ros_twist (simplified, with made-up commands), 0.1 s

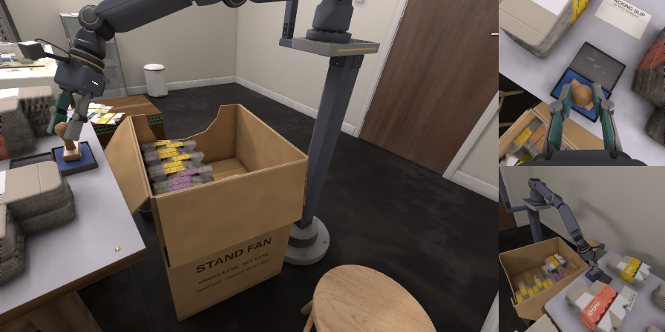R 820 -62 825, 51 28 -81, 57 -82 7, 29. Camera 790 509 1059, -52 -64 -56, -80 59 7

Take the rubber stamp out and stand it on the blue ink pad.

twist: {linear: {x: 0.000, y: 0.000, z: 0.000}, angular: {x: 0.00, y: 0.00, z: 0.00}}
gripper: {position: 0.052}
